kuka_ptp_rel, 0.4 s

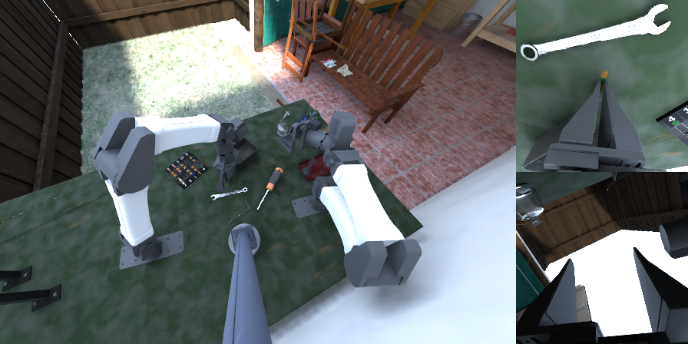R joints -13 -66 164 9 47 0, 288 -235 986, 84 50 -22, -47 86 20, 75. L joints 54 28 95 58 90 28, 240 13 862, -2 1 -100, 44 90 0, 6. Camera -96 -18 1478, 48 -13 -87, -27 -96 0

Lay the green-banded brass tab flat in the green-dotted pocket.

L: PTP_REL {A1 0.57, A2 -2.79, A3 3.61, A4 -3.52, A5 1.26, A6 0.62}
L: GRIP(1.2)
